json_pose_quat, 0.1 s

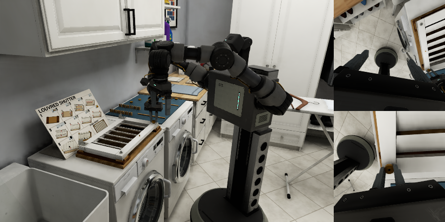R 426 -343 86, 0 0 -100, 73 -69 0, 23. L 605 60 336, 0 0 -100, 0 -100 0, 110. Base. Camera 1072 879 692, -48 -79 -37, -85 52 0
{"right": {"position": [0.426, -0.343, 0.086], "rotation": [0.001, 0.918, 0.396, 0.001], "gripper": 0.023}, "left": {"position": [0.605, 0.060, 0.336], "rotation": [0.000, -1.000, 0.000, 0.000], "gripper": 0.110}, "base": [0.000, 0.000, 0.000]}

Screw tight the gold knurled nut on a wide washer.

{"right": {"rotation": [-0.001, 0.991, 0.130, 0.004], "gripper": 0.017}}
